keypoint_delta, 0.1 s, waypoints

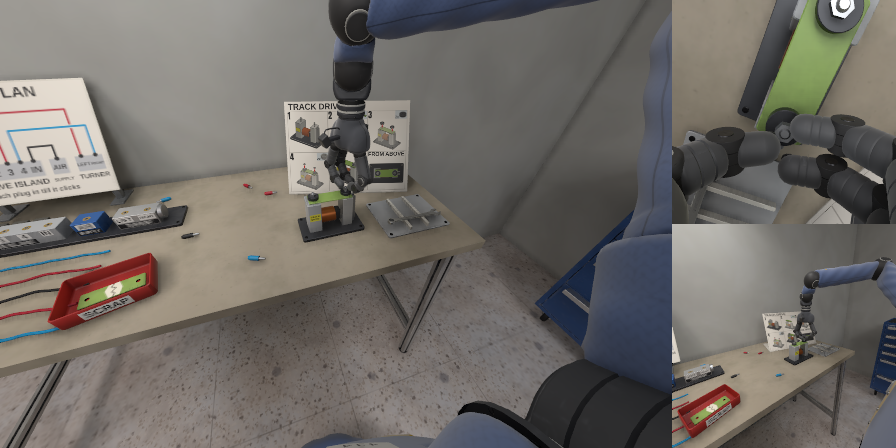R 31 312 524, 0 100 0, -59 0 81, 2, tips 0 -14 159, 15 13 161, -15 7 158. Base. Head -14 40. Camera 433, 0 65 76, 100 0 0

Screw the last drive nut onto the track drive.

R501500498491500501508500499t500499500i500499500m500500500 B500500500 E503500
